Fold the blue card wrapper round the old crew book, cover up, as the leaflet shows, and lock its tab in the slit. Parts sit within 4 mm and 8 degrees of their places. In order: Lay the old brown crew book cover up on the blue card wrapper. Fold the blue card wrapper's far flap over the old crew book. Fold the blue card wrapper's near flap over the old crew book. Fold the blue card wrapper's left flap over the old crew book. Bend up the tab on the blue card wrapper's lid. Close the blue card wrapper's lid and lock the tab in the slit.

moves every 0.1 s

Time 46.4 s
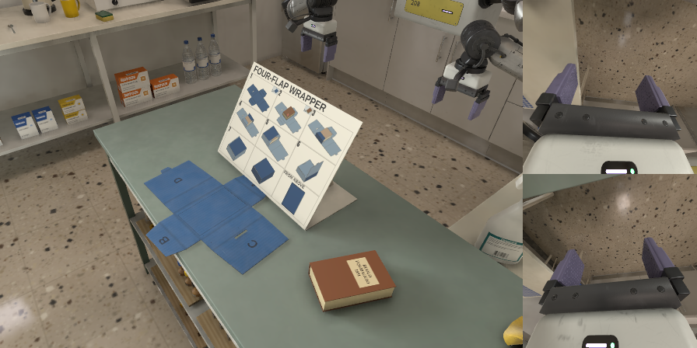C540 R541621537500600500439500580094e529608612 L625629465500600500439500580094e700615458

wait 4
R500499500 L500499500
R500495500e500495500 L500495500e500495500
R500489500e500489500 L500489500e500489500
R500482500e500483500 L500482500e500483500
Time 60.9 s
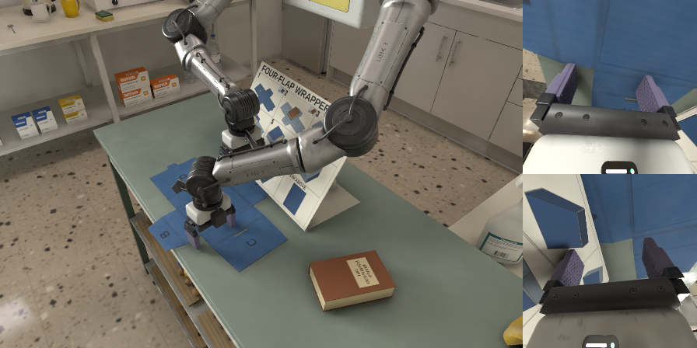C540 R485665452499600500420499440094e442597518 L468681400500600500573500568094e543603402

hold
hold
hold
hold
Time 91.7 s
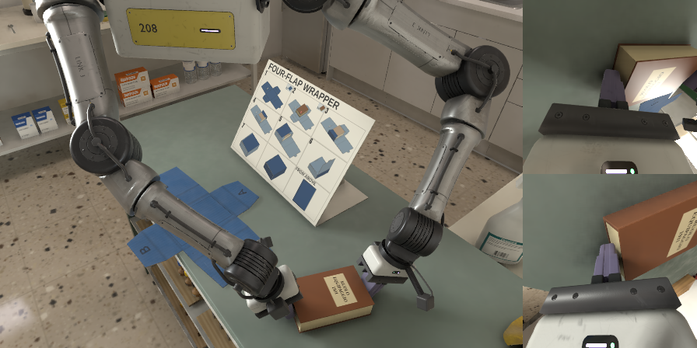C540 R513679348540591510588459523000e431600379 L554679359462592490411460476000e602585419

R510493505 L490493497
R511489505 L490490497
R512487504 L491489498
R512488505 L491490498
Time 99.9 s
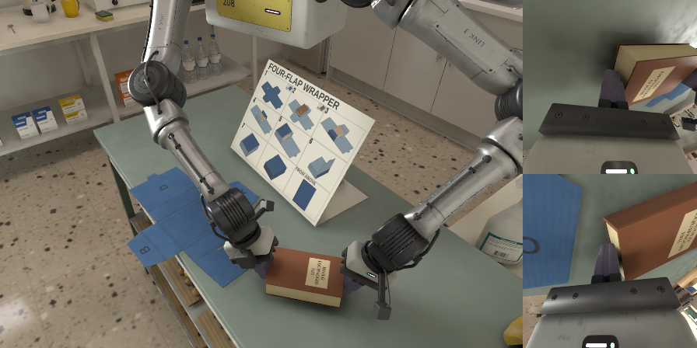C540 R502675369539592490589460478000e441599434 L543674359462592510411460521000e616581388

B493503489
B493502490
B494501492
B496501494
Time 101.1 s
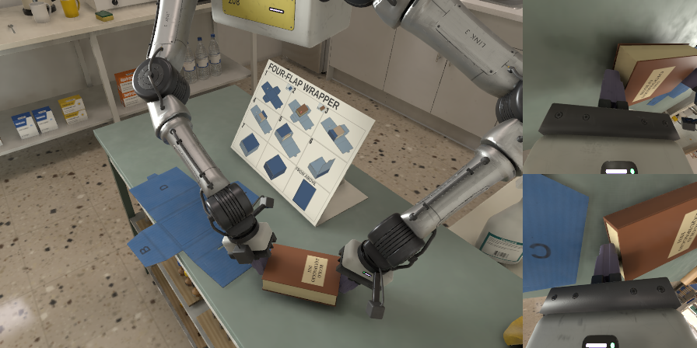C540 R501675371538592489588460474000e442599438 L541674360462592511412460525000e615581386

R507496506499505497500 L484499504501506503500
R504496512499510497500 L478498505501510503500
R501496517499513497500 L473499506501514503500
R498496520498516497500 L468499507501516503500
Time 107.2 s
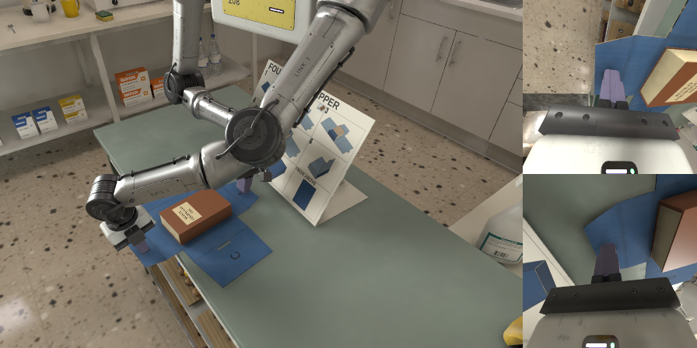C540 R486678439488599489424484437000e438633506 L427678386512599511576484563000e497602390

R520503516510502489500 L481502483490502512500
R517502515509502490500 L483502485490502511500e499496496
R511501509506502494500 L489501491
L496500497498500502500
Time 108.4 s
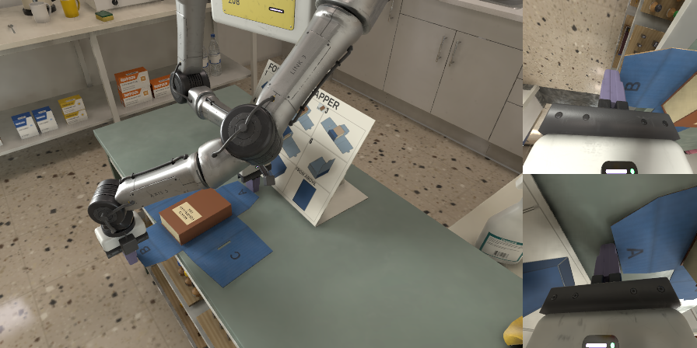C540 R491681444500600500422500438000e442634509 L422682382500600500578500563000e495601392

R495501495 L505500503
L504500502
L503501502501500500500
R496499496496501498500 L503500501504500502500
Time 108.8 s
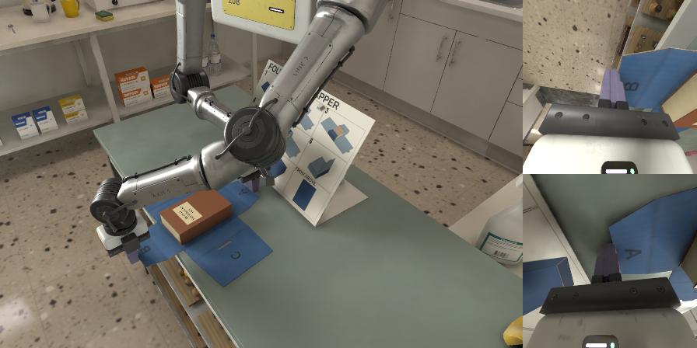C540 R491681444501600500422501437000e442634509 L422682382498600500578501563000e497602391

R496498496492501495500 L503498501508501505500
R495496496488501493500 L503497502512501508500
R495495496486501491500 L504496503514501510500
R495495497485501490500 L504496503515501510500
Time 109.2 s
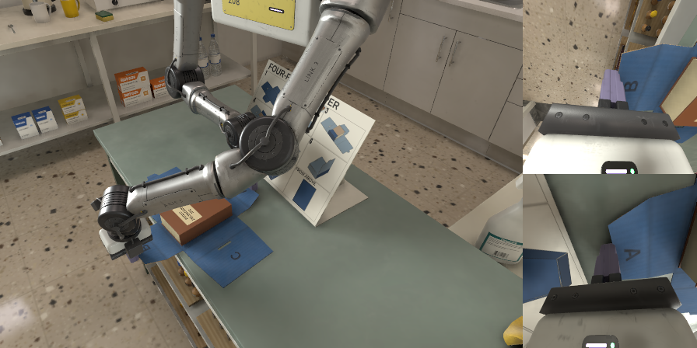C540 R491680443514598484422501437000e437633515 L422680383485598516578501563000e503604387

R495495497486500490500 L504496503514500509500
R494495497491494494500 L504496502509494506500
R494495497496489498500 L505495502503489502500
R494490495499492500500 L506491503501492500500
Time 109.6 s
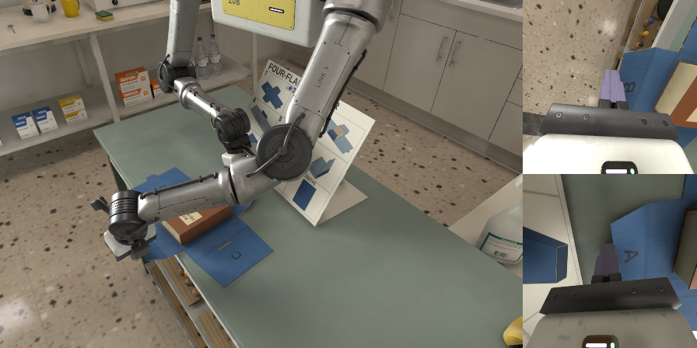C540 R490677443525594477430501429000e430631519 L423677383475594523570501571000e510607385

R493486494 L506487505
R494490495 L505491505
hold
hold
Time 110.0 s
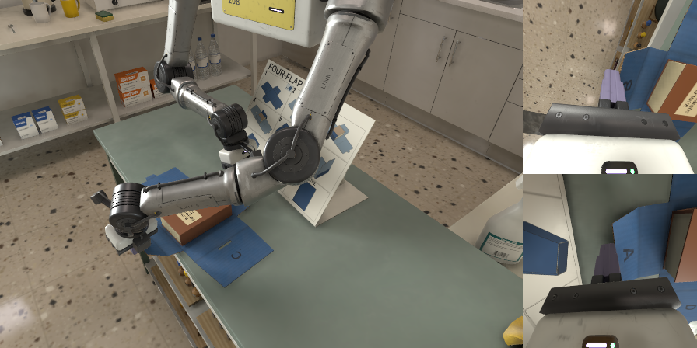C540 R488674442524594477430501429000e428630518 L424673384475594523570501571000e514607383

L502502502
R499500499
hold
R498499499 L503501502500499500500
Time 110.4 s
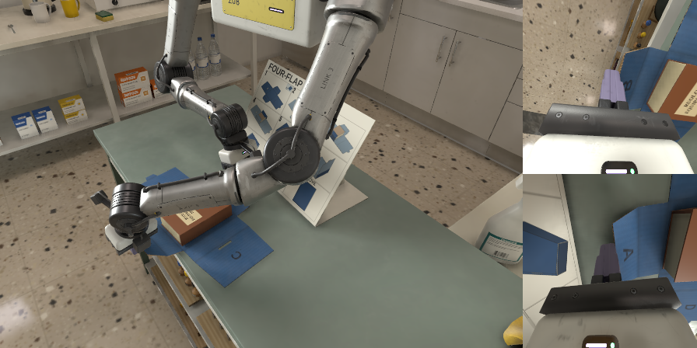C540 R488674441524594477430500429000e428630518 L424673384475594523570501571000e514607383

R495493496500499501500 L507494504500498500500
R490487493500498501500 L512488507
R487483489 L515485511501499499500
R485483486 L517486514
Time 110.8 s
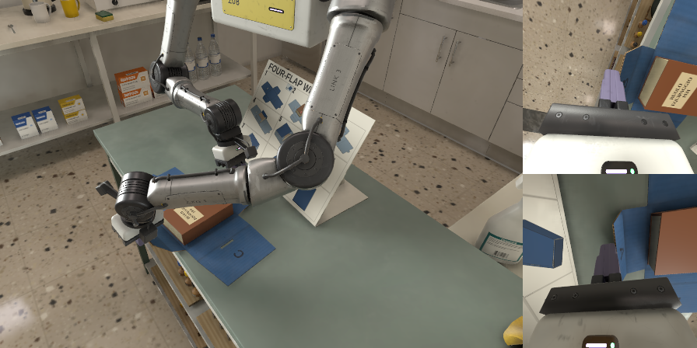C540 R484668438524594477431500428000e426630515 L429668387475594523569501573000e519607380

R484486484 L518487517e520501491
R482488483499500500500 L519490518
R482492483497500502500 L520495519503500497500
R483496484494500505500 L520499519506500494500
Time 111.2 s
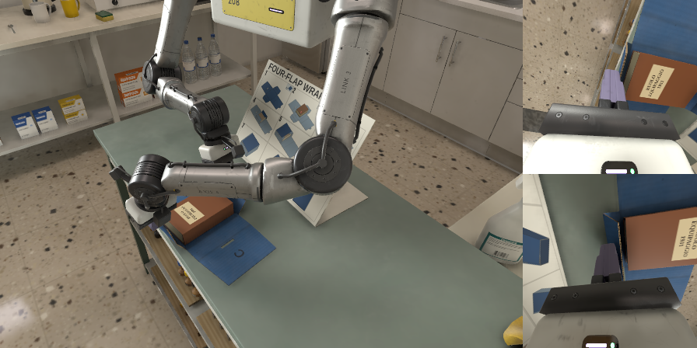C540 R476663431522594474431496428000e421628511 L436663394477594525569498573000e527608377

R483500485493500507500 L520503518508500493500
R484504486493500507500 L519507517508500493500
R486507487494500506500 L519512517508500492500
R488509489494500506500 L515512515508500494500
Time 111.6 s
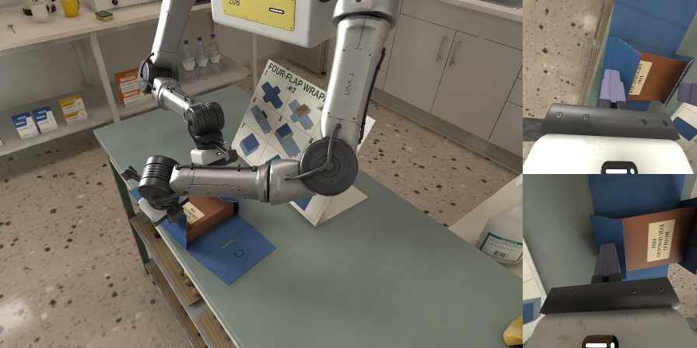C540 R470665424513593465432482429000e419627509 L443665400487593535567483572000e530610378

R489509490497503505500 L508507509510502499500
R491507492501506504500 L505505506512503504500
R495504495502505502500 L505505505512501507500
L505505505511498509500
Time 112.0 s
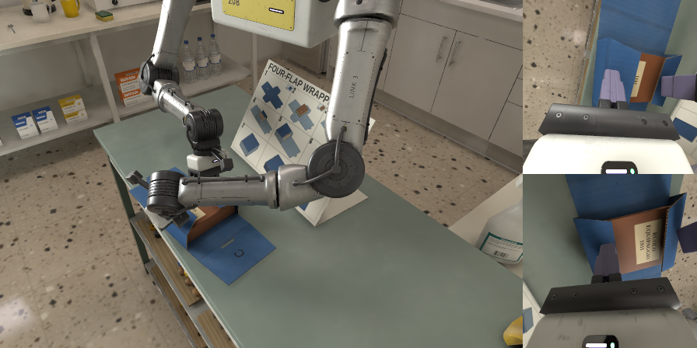C540 R467667421507593464429479433000e420628507 L445667402481585550570476567000e533612380

L504505504508497507500
R500501501501500501540 L503505504505498504500
R496502504506501502540 L502505503503500502500
R491502507511502503540
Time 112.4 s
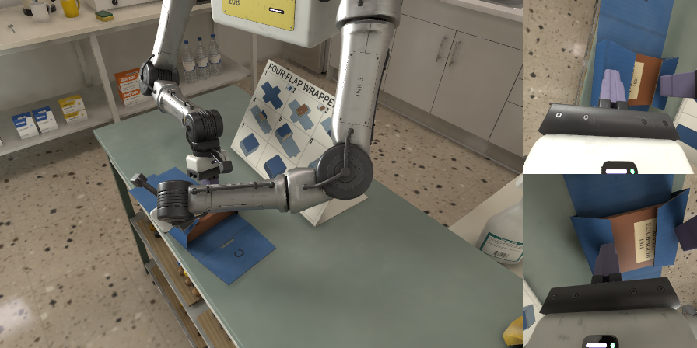C540 R465668422505595470429482432002e420628506 L445667402474580555570477567000e537614381

R487503510512502504540
R485502511511501504540
R483502511509501503540
R482502509506501502540
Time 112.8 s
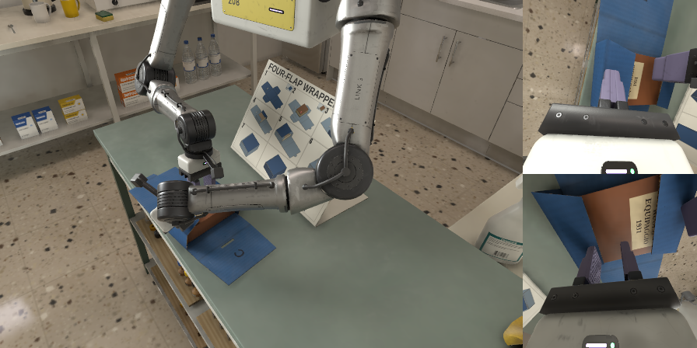C540 R459668426499599484428488432038e418627504 L445667402474580555570477567000e537614381

R482502509503500501540
R483501508501500500540
R485501506500500500540
R487501504500500500533
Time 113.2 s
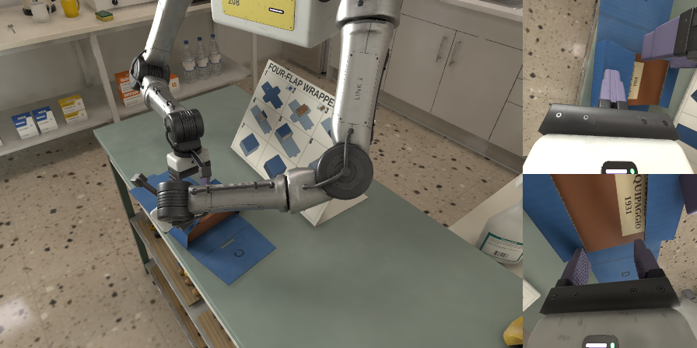C540 R452669428499599485428489432074e413625507 L445667402475580555570477567000e537614381

R490501500
R492501497501500499500
R494501495502500499500
R494501495502500499500
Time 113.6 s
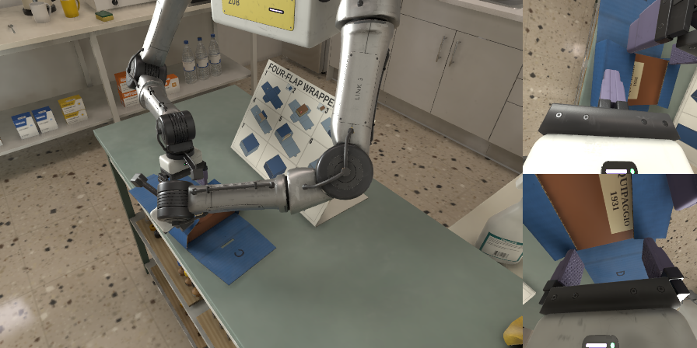C540 R448669426501599487428492432094e411624506 L445667402475580555570477567000e537614381

R495501495502500498500
R494501495502500498500
R495502495502500497500
R496504497503500496500
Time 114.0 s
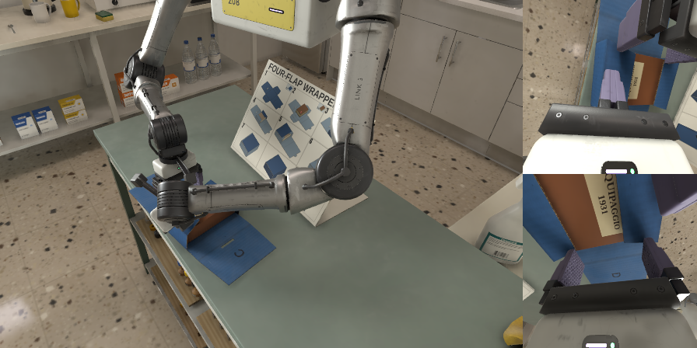C540 R446669424505599491427497431094e411623504 L445667402475580555570477567000e537614381

R497506498
R499507499
R500506500501500500500
hold
hold
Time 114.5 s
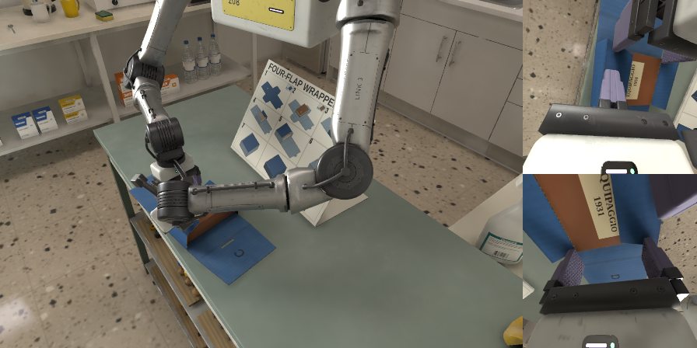C540 R445671423506599492427499431093e411623503 L445667402474580555570477567000e537614381

R501504501 L500505502
R501503502 L499505501
L498505500
L497505498
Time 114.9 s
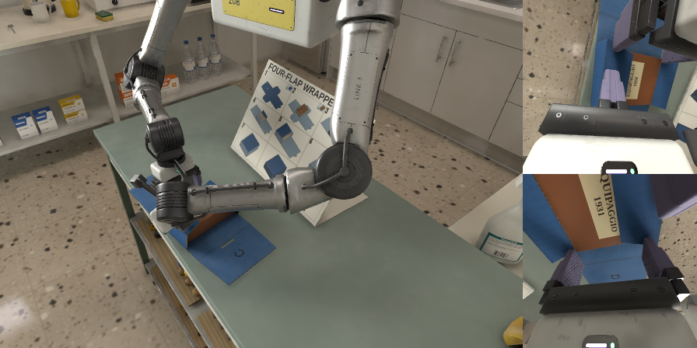C540 R445671423506599492427499431094e411623503 L445667402475580555570476567000e537614381

L495505497
L495505497
L495505497
L496505498
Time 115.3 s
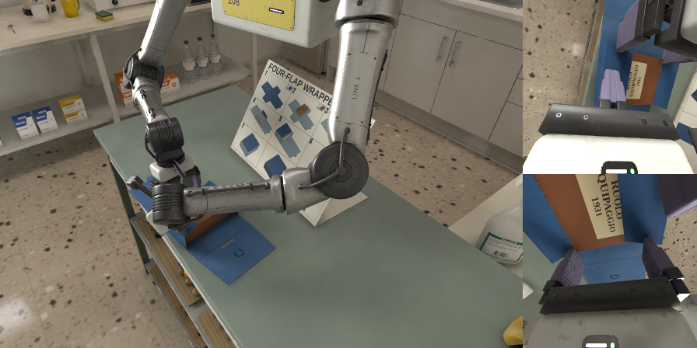C540 R445670423506599492427499432094e410623503 L443667400475580555570475567000e535613381

hold
hold
hold
hold
R502504503 L500499502
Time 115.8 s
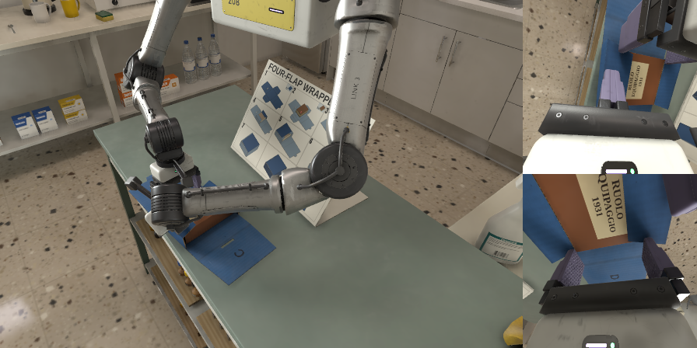C540 R445671423506599492427499432094e410623503 L443667400475580555570476567000e534613381

L501493501500499499500
R502505503 L506493497499494495500
L513496490498488491500
L521499487497486489500
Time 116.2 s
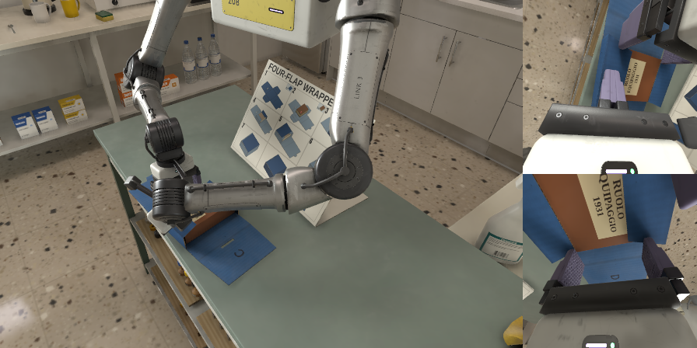C540 R445671423507599492427499432093e411623503 L446665398476582551562472573000e537612379

L526500486497485488500
L529501488497485488500
L530502489496485489500
L530502490496485489500
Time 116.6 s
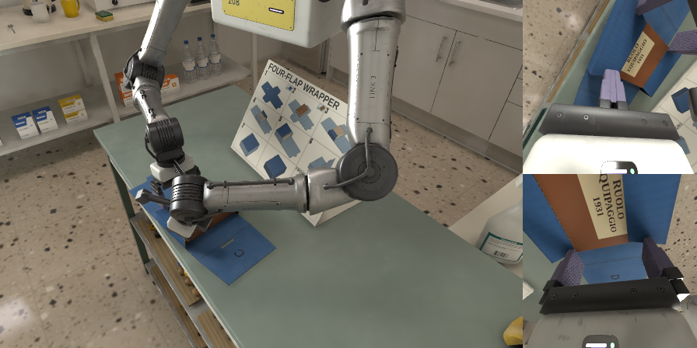C540 R445671423507599492427499432093e411623503 L458665393480589542538468587000e548611376

L530502490496485490500
L530503491496485490500
L531504492496484490500
L530504493496484491500
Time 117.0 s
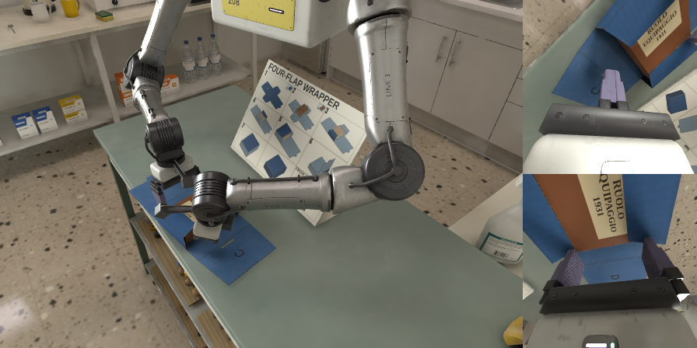C540 R445671423507599492427499432093e411623503 L470666388485594532512470594000e558610376

L530505493496484492500
L530506493495484492500
L531506494495483492500
L530506494495483493500
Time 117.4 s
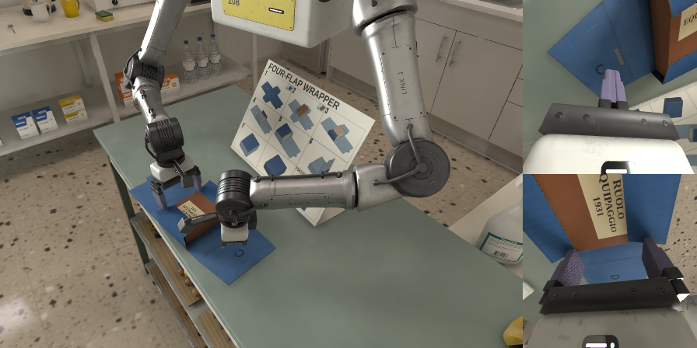C540 R445671423507599492427499432093e411623503 L483668385490597522485476596000e569608376

L531507494494483493500
L530509494494483494500e522494503
L530510495494483494500
L529512495494484494500
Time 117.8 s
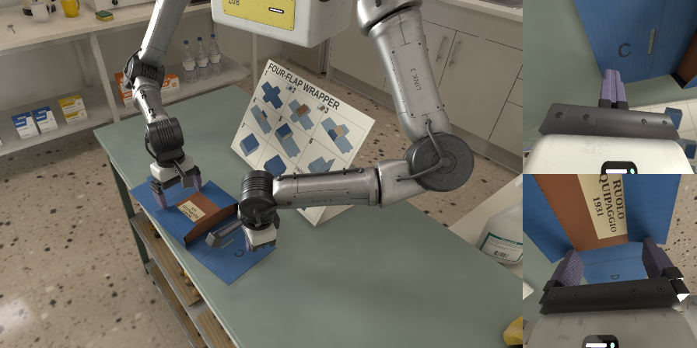C540 R445671423507599492427499432093e411623503 L496672383495599512459487590000e578606378

L526514496494483495500
L518514497493483496500
L511514499493484496500
L504514500496490498500
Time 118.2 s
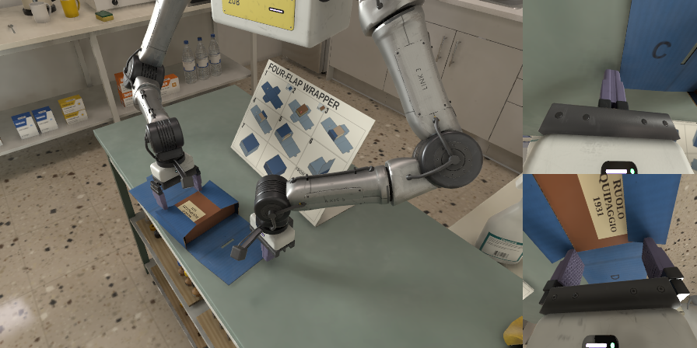C540 R445671423507599492427499432093e411623503 L505678381500600501437499578000e583608382

L500512501
L499508502
L499504503
L497502504
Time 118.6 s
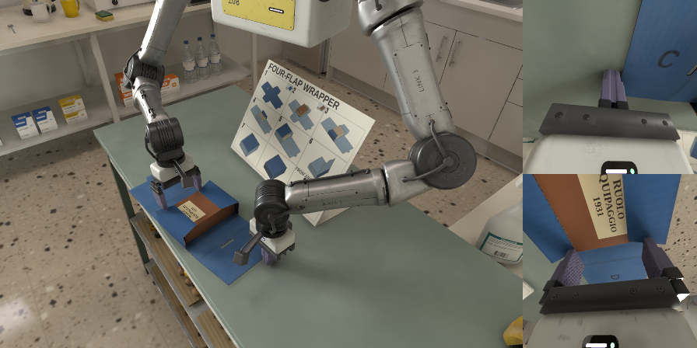C540 R445671423507599492427499432093e411623503 L504681381500600500435500576000e582609384

L495502506
hold
L497501505500500501500
L498500503497500504500
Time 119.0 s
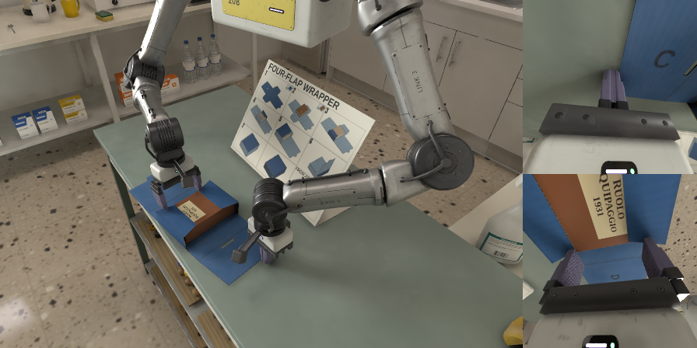C540 R445671423506599492427499432093e411623503 L503681382500600499434501575000e581610384

L499498503494500507500
L499497503492501511500
L498496503490501513500
L498494503489500514500
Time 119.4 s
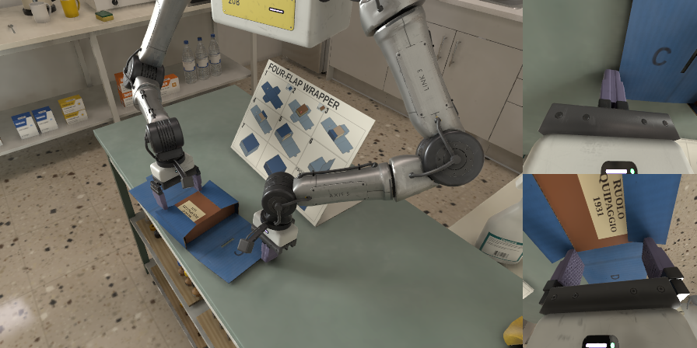C540 R445671423506599492427499431093e410623503 L503680382486598487434501575000e587609387

L498494503490499513500
L499495504495494509500
L499495504501489506500
R502504502501500500500 L499491504507492508500
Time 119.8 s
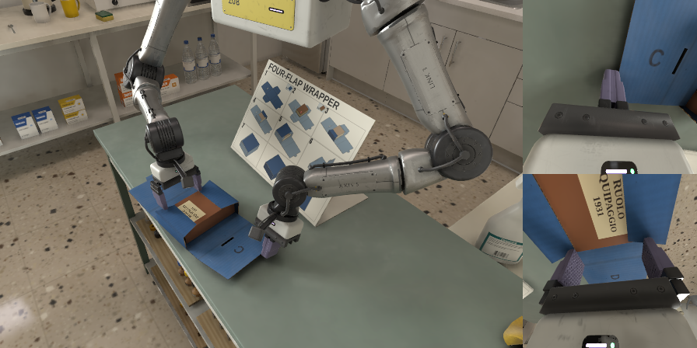C540 R445671423506599492427499431093e410623503 L503678383475594477428498569000e592609391

L498488504511497511500
L498491504508500508500
hold
hold
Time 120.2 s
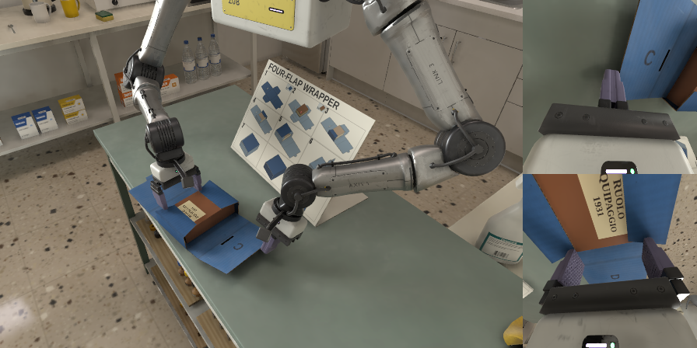C540 R445671423506599492428499431093e410623503 L502674384466593486427483566000e596606390

hold
L498491504505500506500
L495482506511500512500
L493477508513500514500
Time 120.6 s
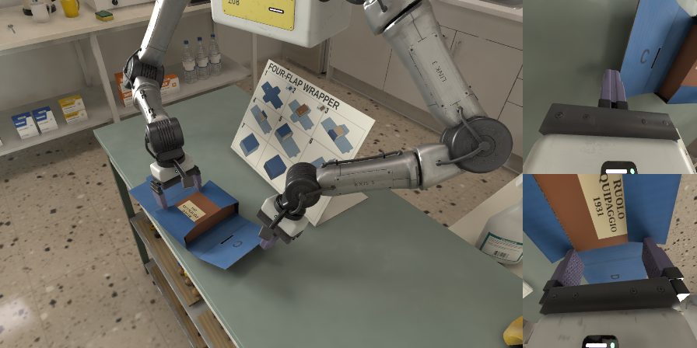C540 R445671423506599492428499431093e410623503 L501671385458590493429472565000e599603389

L492476510513500514500e510483490
L488474513512500514500e507486491
L486474515512500513500
L486480515512501511500
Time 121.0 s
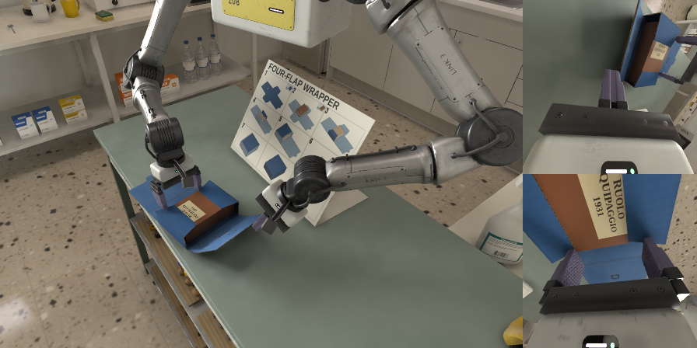C540 R445671423506599492428499431093e410623503 L496660390440580509437447557000e602597385

L488487513511502509500
L489491512511503508500
L488492513511503507500
L483493518509506501500
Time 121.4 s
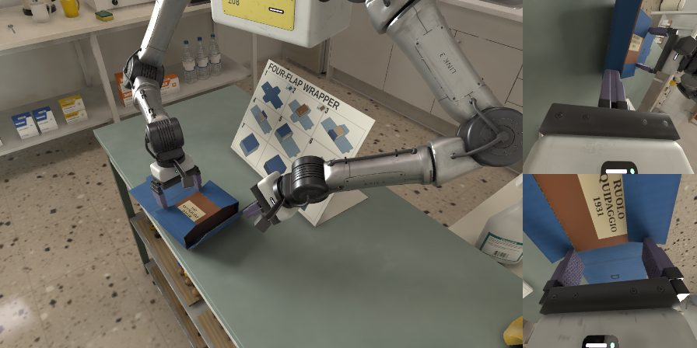C540 R445671423506599492428499431093e410623503 L491655396432569523447431549000e600596383

L478495524508510496500
L474500526507512494500
L475507526507512493500
L478513523507511493500
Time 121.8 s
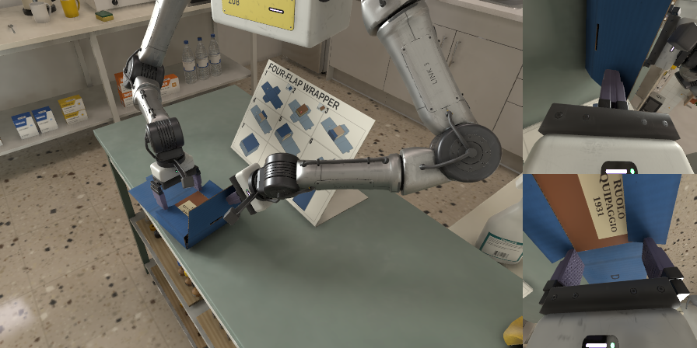C540 R445671423506599492428499431093e411623503 L480655406442570541449429549000e586604380

L482517519505510494500
L488518514503506497500
L493517509
L495514507
